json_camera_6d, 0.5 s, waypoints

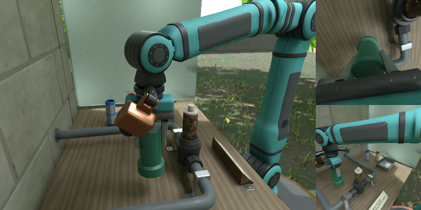R -19 93 537, 1 92 39, 100 -3 6, 56. Camera 452, 0 -92 -38
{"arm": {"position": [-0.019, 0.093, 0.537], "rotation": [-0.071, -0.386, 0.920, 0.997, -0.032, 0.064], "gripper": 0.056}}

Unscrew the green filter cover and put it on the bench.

{"arm": {"position": [-0.021, 0.161, 0.564], "rotation": [0.076, -0.382, 0.921, 0.997, 0.026, -0.072], "gripper": 0.045}}
